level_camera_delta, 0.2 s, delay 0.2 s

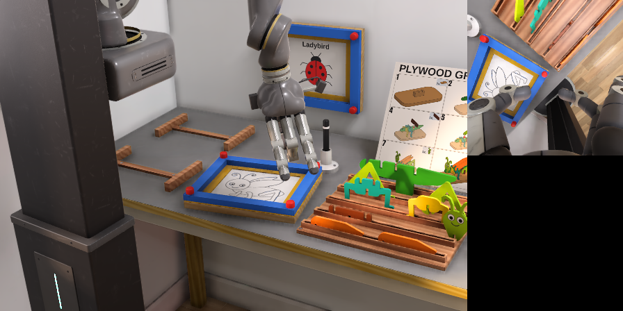R 86 651 1438, 12 99 1, 11 0 -99, 48, tips 0 -37 158, 30 124 158, 0 34 160, -30 124 158. Base. Camera 826, -2 41 91, 100 6 0

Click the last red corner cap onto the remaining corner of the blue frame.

R500496500500500500499t500500500i500500500m500500500r500501499 B500500500
